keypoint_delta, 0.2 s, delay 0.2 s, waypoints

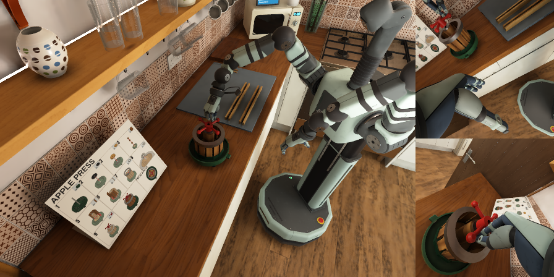R 17 744 772, 1 100 -2, -54 -2 -84, 0, tips 12 35 105, 14 44 106, 6 37 58, -8 34 51. L 375 781 636, 39 92 9, 91 -37 -17, 81, tips 13 10 103, 18 -89 104, 3 -89 105, -11 -90 102. Base. Camera 941, -1 75 66, 100 1 0

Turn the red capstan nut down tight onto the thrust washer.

R519500450502500500502500500t501505498i501494498m500500500r500500500 L501500500498501499498500499 B500500500
